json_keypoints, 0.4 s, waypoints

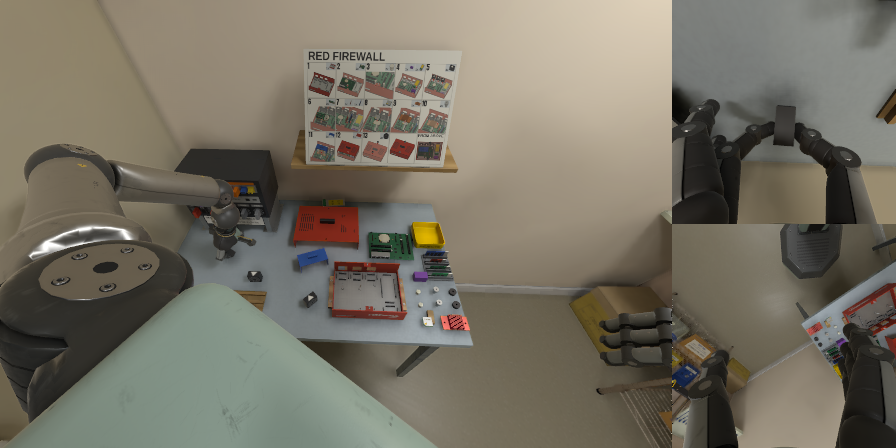R 384 -270 1329, 0 0 -100, 0 100 0, 126, tips 0 -75 145, 23 74 147, 0 74 147, -23 74 147. L 311 655 910, -10 34 -93, -92 -38 -4, 15, tips 0 17 145, 23 -78 145, 0 -15 146, -23 -78 145. Base. Camera 118 45 1656, 53 36 -76, 56 -83 0
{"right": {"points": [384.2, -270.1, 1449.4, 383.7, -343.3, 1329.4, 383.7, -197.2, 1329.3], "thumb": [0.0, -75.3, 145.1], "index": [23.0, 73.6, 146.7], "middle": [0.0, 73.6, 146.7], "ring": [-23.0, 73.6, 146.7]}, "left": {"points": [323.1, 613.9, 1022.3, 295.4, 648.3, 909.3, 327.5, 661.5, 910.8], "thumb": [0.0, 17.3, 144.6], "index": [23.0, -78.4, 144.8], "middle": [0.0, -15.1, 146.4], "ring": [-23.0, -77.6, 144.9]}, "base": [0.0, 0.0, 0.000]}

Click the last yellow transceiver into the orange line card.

{"right": {"points": [384.5, -270.0, 1449.0, 384.4, -343.1, 1329.1, 384.4, -197.0, 1329.0]}, "left": {"points": [340.1, 582.4, 1000.0, 307.7, 649.8, 905.5, 327.0, 656.5, 906.0], "thumb": [0.0, 3.7, 138.5], "index": [23.0, -78.5, 144.7], "middle": [0.0, 7.6, 136.4], "ring": [-23.0, -77.9, 145.0]}, "base": [0.0, 0.1, 0.000]}
